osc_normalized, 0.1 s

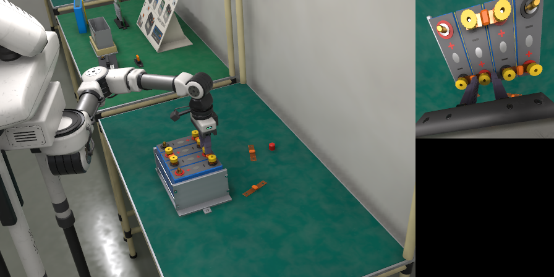R 607 212 155, 0 0 -100, -32 95 0, 30. Base. Camera 643 -1204 1160, -2 82 -57, 100 -4 -8

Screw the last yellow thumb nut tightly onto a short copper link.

[0.000, 0.000, 0.000, 0.001, -0.001, 0.325, 0.46, 0.000, 0.000, 0.000]
